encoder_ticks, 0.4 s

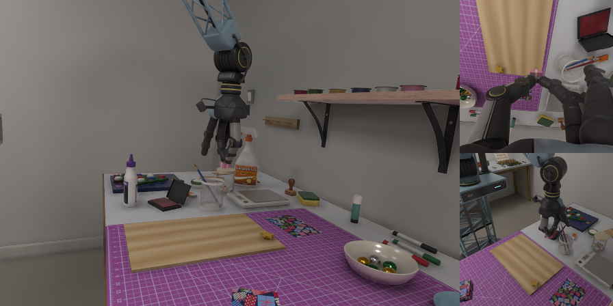R joints 15 37 26 101 -21 46 -68, 729 44 209, 1 0 -100, 2 100 0, 4, tips 0 -13 175, 30 98 175, 0 15 178, -30 108 170. Torso joints 519. Camera 329 -695 344, 48 86 -15, 88 -48 7
2223,2468,2342,3203,1806,2573,1276,4,0,-13,175,30,98,175,0,15,178,-30,108,170,519

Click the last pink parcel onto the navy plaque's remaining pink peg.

2150,2411,2362,3259,1828,2580,1364,0,0,-5,172,30,98,175,0,3,173,-30,108,170,519
